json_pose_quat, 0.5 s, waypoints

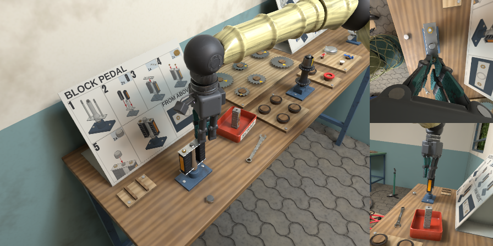R 702 -219 147, 0 0 -100, 67 -75 0, 9. Camera 525 294 667, 31 -68 -66, -93 -37 -6
{"arm": {"position": [0.702, -0.219, 0.147], "rotation": [0.001, 0.934, 0.356, -0.001], "gripper": 0.009}}

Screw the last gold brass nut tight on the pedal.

{"arm": {"position": [0.701, -0.215, 0.147], "rotation": [-0.002, 0.964, 0.265, -0.003], "gripper": 0.000}}
